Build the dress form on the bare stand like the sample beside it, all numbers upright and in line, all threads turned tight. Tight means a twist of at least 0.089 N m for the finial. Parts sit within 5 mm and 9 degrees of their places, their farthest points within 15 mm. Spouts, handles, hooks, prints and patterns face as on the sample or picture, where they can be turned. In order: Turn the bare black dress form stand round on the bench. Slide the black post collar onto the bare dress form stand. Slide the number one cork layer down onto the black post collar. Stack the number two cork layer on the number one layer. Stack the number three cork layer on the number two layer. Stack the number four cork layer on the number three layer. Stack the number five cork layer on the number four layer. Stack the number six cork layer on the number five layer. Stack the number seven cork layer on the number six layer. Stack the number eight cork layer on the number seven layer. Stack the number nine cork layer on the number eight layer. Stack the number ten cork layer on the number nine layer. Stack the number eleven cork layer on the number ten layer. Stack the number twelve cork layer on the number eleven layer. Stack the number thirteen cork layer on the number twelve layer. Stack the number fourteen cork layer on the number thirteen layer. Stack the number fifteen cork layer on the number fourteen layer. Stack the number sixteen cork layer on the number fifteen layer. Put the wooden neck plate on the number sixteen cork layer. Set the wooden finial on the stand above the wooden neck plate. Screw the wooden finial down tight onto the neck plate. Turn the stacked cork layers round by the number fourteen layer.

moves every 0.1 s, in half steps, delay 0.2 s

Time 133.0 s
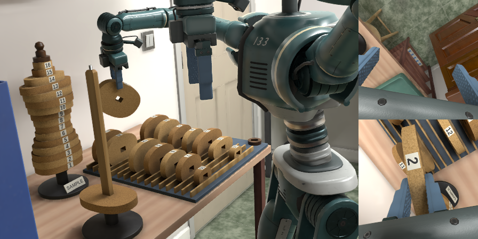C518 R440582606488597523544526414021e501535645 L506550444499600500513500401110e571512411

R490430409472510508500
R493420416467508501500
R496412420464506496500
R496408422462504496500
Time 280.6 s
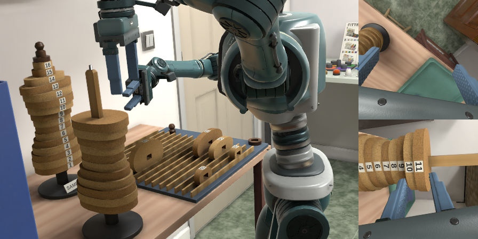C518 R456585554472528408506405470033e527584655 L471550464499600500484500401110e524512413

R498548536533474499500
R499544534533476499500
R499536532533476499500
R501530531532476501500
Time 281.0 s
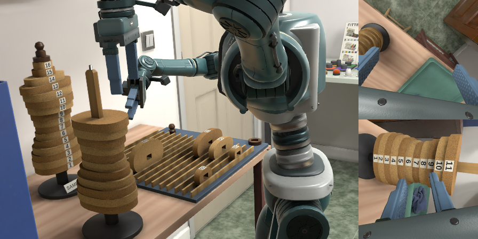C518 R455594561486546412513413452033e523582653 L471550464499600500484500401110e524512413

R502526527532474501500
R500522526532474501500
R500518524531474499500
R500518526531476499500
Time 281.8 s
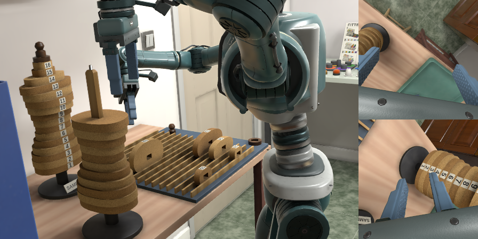C518 R455604573513582444538444427033e509574647 L471550464499600500484500401110e524512413

R499522544531476499500e478474488
R498524548530476501500
R500526553532474501500
R500526553532474501500
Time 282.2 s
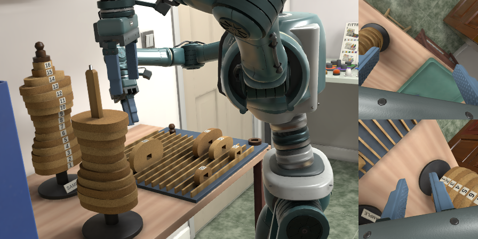C518 R455609582520592467552461424033e505570645 L471550464499600500484500401110e524512413

R497526554530474501500
R497524556530474501500
R499526557533474499500
R498528552532476501500e491482494
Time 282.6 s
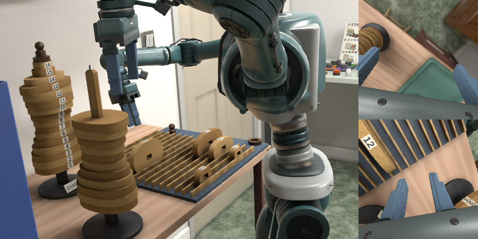C518 R454613592523597489565476427033e502567643 L471550464499600500484500401110e524512413

R498534548530476501500e492476497
R501538545528476500500e494484497
R504540537524480500500
R504538527520484501500
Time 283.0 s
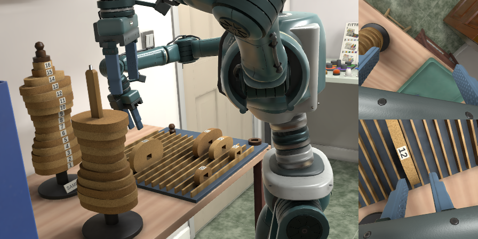C518 R454621603522596518578494438033e501564642 L471550464499600500484500401110e524512413

R503532517514490500500
R503522509508494501500
R502510502504496501500
hold
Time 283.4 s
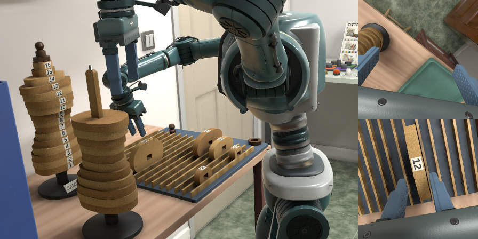C518 R455627607520594527582500443033e500566641 L471550464499600500484500401110e524512413

hold
R500500500
hold
R502506500
R504514501500502500500
R506528503
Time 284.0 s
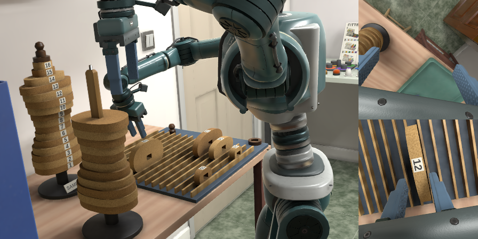C518 R455628607520594528582500443033e500566641 L471550464499600500484500401110e524512413

R507536505
R509540506
R509540507
R505530507
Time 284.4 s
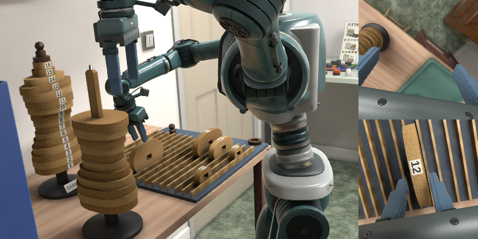C518 R456633607520594528582500443033e501569641 L471550464499600500484500401110e524512413

R503520505
hold
hold
R500500500
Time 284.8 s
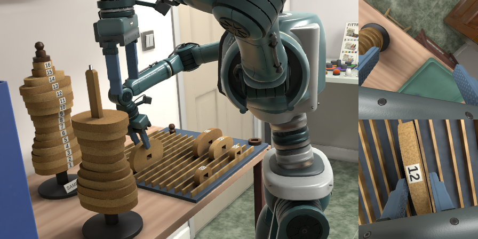C518 R457639608520594528582500443033e502571641 L471550464499600500484500401110e524512413

hold
R500500500500500500467
hold
hold
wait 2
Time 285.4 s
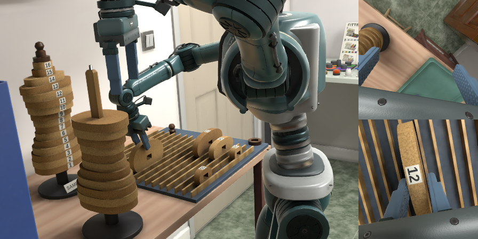C518 R457639608520594528582500443021e502571641 L471550464499600500484500401110e524512413

R500492500498502500500
R500480498496504499500
R501462494492506499500
R502446490488510498500
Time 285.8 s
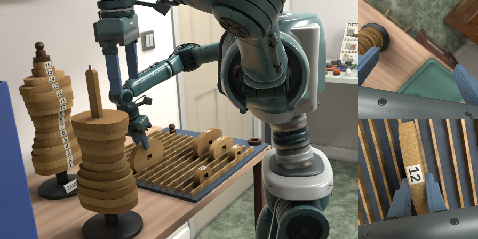C518 R457638608520594527581499442021e502571642 L471550464499600500484500401110e524512413

R501430480482514497500e502470511
R496420471478518499500
R492420458474520500500
R490426448471524502500
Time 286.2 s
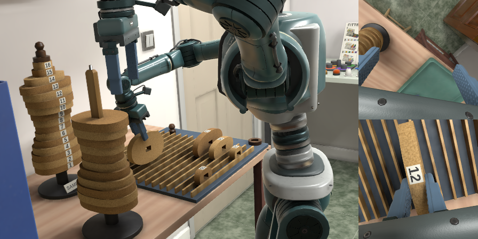C518 R457624605523596514576491435021e503565644 L471550464499600500484500401110e524512413

R487430439471524502500
R486434435471524504500
R484436433471526504500
R486434433469526503500
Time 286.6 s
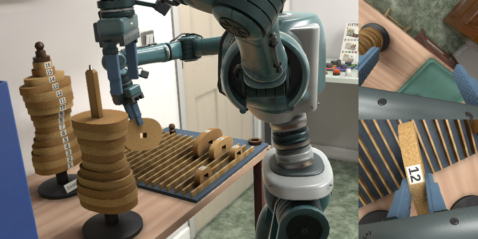C518 R455609593522597490564478427021e503563644 L471550464499600500484500401110e524512413

R488432435469526501500
R491428440470524499500e498488500
R497424445470522497500e500484502
R500418449468522497500
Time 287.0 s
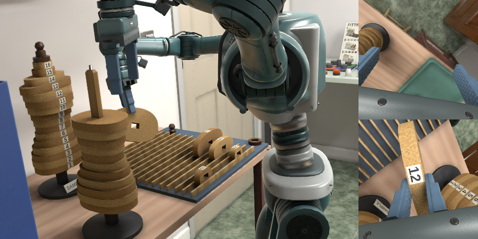C518 R453595579517592465551461423021e502561644 L471550464499600500484500401110e524512413

R501416454466522495500
R503414456467522493500
R505412456467520493500
R505410456466520495500
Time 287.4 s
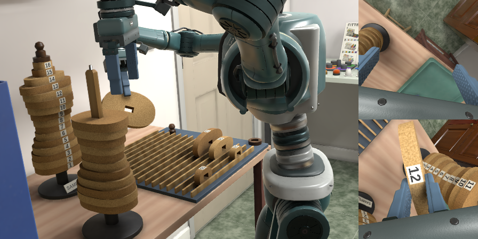C518 R453577569514581443537442427021e502559644 L471550464499600500484500401110e524513413

R503410456466520495500
R503412458467520493500e502490502
R503410458467520493500e502490502
R503410458467522493500e502490502
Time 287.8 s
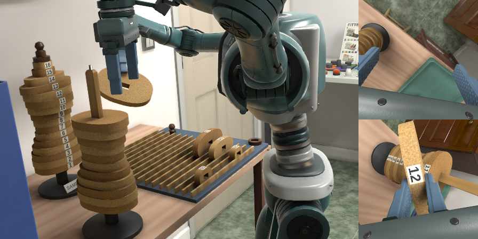C518 R455561561509567426525427437021e503558645 L471550464499600500484500401110e524512413

R501416456467520493500e500500500
R495426455466520495500e495502495
R488442449466518495500e493510493
R478458446464516494500e490518488
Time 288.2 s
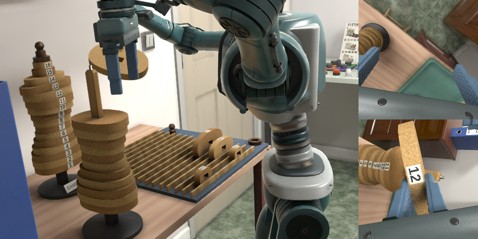C518 R455541551499544410511411456021e503557645 L471550464499600500484500401110e524513413

R471478441464516496500
R465496440464514496500
R464512444466514497500
R467522452470512497500
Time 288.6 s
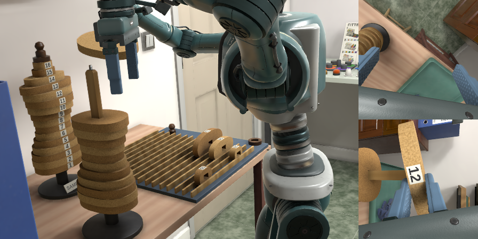C518 R451535541491524403504403475021e500563641 L471550464499600500484500401110e524512413

R477528464476512498500
R483528477480510497500
R492522489488506498500
R497516495494502499500
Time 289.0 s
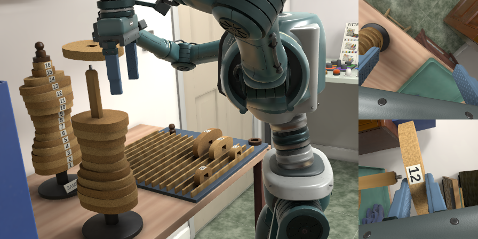C518 R445541531482503402500400497021e499573637 L471550464499600500484500401110e524512413

R500508500498502500500
R500504500
hold
hold
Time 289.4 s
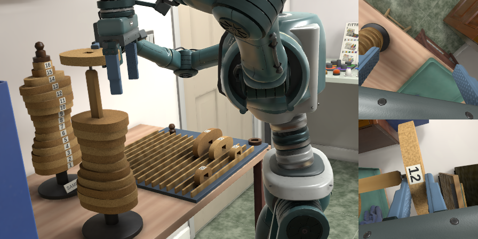C518 R444543531481500402499400500021e499575637 L471550464499600500484500401110e524512413

hold
R500502502
R499506506
R499510506
R499510504
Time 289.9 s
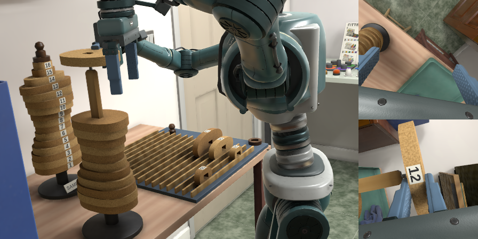C518 R444544532481500402499400500021e500576637 L471550464499600500484500401110e524512413

R502510500
R502510500
R500510500
R500510500
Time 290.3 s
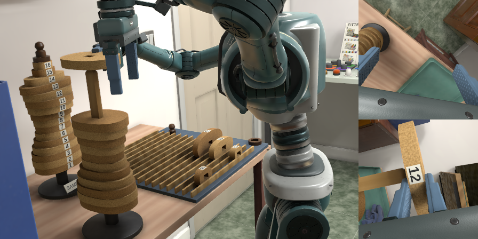C518 R444546532480501402499400500021e500577637 L471550464499600500484500401110e524512413

R500510498
R500512498
R500512500
R500510500
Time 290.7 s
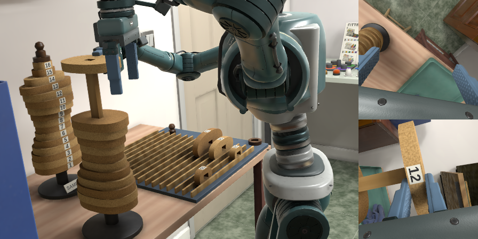C518 R444548532481501402499400500021e501579637 L471550464499600500484500401110e524512413

R502510500
R502510500
R500506500
hold
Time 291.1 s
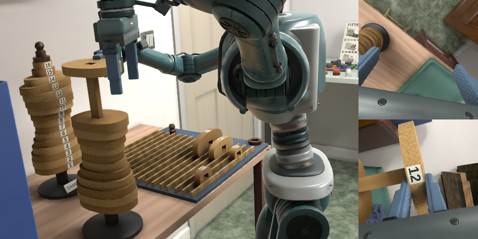C518 R444550532480500402499400500021e502580637 L471550464499600500484500401110e524512413

hold
R500510500
R500522500
R502544500498502500500e514522502
R502560500
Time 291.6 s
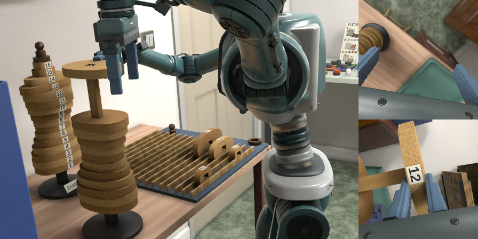C518 R444552532480501402499400500021e502582637 L471550464499600500484500401110e524512413

R502570500
R502566500
R502554500
R502542500
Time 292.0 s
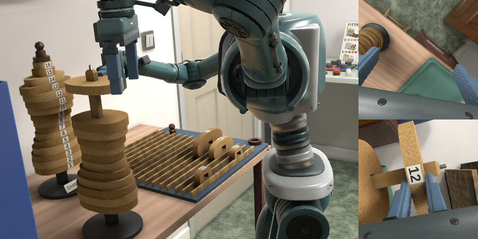C518 R444564532479500402499400501021e506590636 L471550464499600500484500401110e524512413

R502528500
R502516500
hold
R502502500
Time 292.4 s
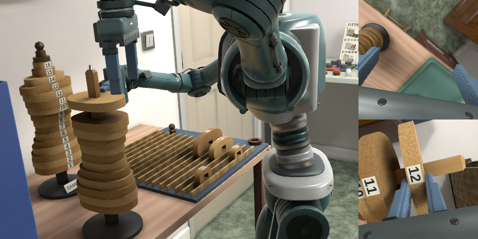C518 R444572532479499402499400501021e509594635 L471550464499600500484500401110e524512413

hold
hold
R502500500502498500512
hold
hold
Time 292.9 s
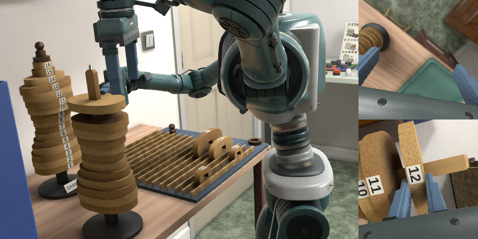C518 R444572532479500402499400501023e509594635 L471550464499600500484500401110e524512413

hold
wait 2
R501498504
R502498512
R506498523
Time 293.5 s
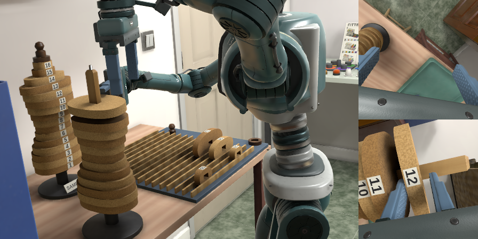C518 R444572532480501402500400500033e509593635 L471550464499600500484500401110e524512413

R509498534
R511492544
R514486551504498501500
R517490547510494500500e517474533
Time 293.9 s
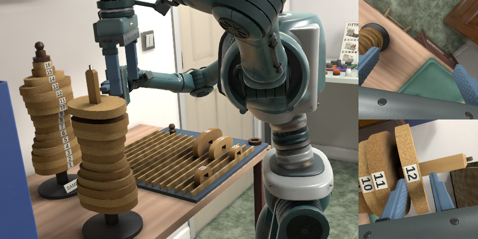C518 R445572539480500402500400500033e512594639 L471550464499600500484500401110e524512413

R518496539516490501500e507466530
R520506529522484499500e499466522
R521516520526482500500e490466513
R522532514531480499500e489468508
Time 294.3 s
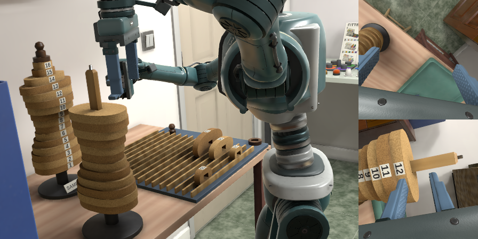C518 R449570546484509402500400491033e514587645 L471550464499600500484500401110e524513413

R525544508533480499500
R525550508535480499500
R525548508535478499500
R525548508535478499500
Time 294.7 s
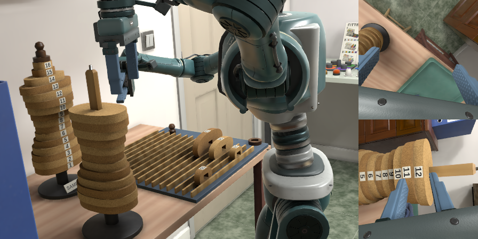C518 R454579549500533406504406467033e512582646 L471550464499600500484500401110e524512413

R525548508533480499500
R524548512533480499500
R524548516535478499500
R526550526535478499500
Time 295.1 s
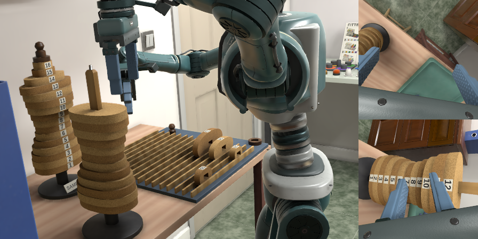C518 R459589551513555417510416446033e508578645 L471550464499600500484500401110e524512413

R527552537533478499500
R528554551533476499500e499482506
R531554560532476501500
R532554568530476501500
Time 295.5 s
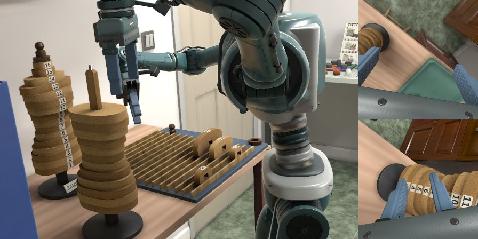C518 R464600558525573436520431430033e506574644 L471550464499600500484500401110e524512413

R533554570531474499500
R535552574531474499500
R538548577530474501500
R546542582530474501500
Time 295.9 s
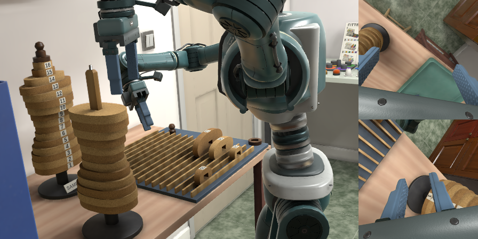C518 R470610571533583456532446422033e508573647 L471550464499600500484500401110e524512413

R553534587530472501500
R561524591528472500500e541480535
R566518594526472502500
R570514596526472502500
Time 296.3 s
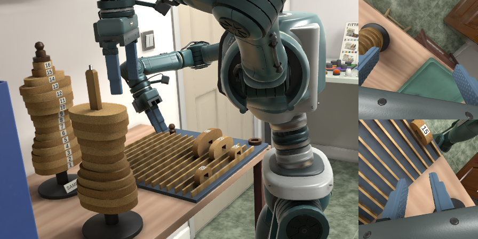C518 R481619591538591484550465421033e515570652 L471550464499600500484500401110e524512413

R571514598528470500500
R570514596528470500500
R566514594528472500500
R559520586526474500500
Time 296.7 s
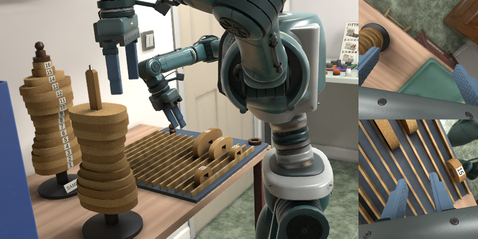C518 R493622609537593507565480427033e528567660 L471550464499600500484500401110e524512413

R551528575526476500500
R540532557522480501500
R526530541518484501500
R514526525514488500500
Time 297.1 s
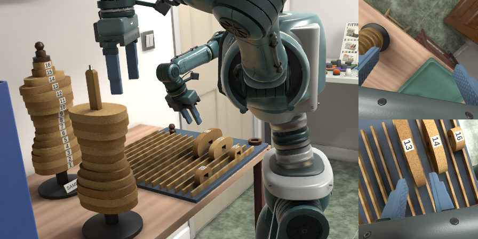C518 R505627626532590531577494437033e539566664 L471550464499600500484500401110e524512413

R506520513508492501500
hold
R502502500502500500500
R500500500
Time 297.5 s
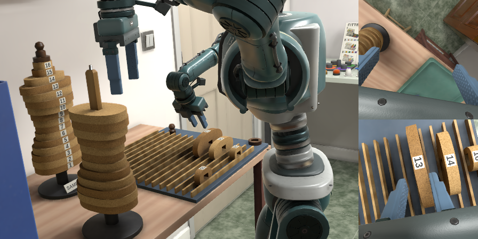C518 R507632631529587540582499443033e540567664 L471550464499600500484500401110e524512413

hold
hold
R504506501
R506512501
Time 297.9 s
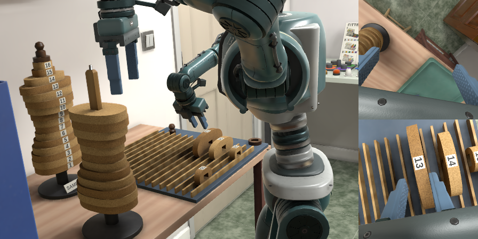C518 R507632631529587541582500443033e540567664 L471550464499600500484500401110e524512413

R511524506500498500500
R515534508
R515540510
R513540510
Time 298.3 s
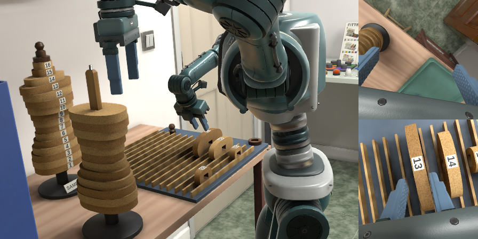C518 R509637632528587541582500443033e541568665 L471550464499600500484500401110e524512413

R509530509
R505520507
hold
hold
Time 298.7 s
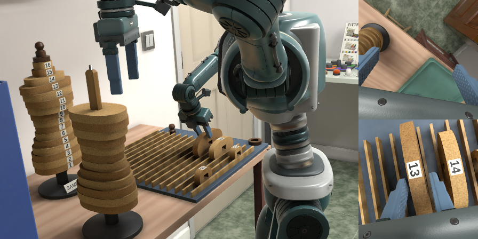C518 R511643634529587541582500443033e543569665 L471550464499600500484500401110e524512413

hold
R500500500500498500467
hold
R500500500500500500500
hold
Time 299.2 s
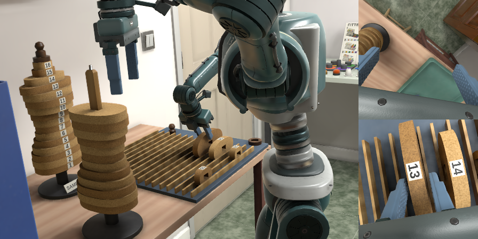C518 R511643634528587541583500444033e543569665 L471550464499600500484500401110e524512413

hold
hold
hold
hold
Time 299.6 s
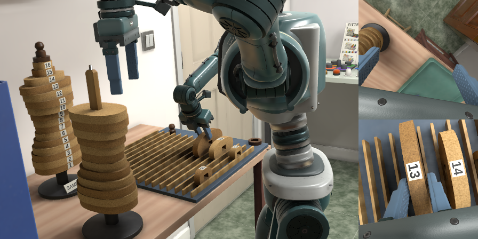C518 R511643634528587541582500443022e543569665 L471550464499600500484500401110e524512413

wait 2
R500496500
R500486498496502499500
R501470496494504499500
R499454494490508498500
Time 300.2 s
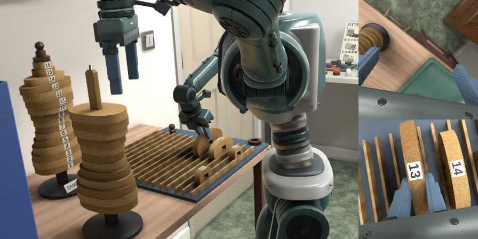C518 R511642634529587539582499443021e543569665 L471550464499600500484500401110e524512413

R490438486484512497500
R475426476480516499500e503470507
R457424467477520504500e489472502
R442428456475522506500
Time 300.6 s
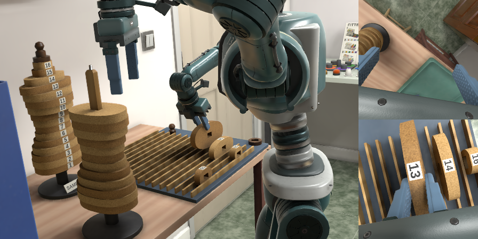C518 R509630631532590529578493438021e545564666 L471550464499600500484500401110e524512413

R429434448472524508500
R420438441472526508500
R417442438472526510500
R415442438472526512500
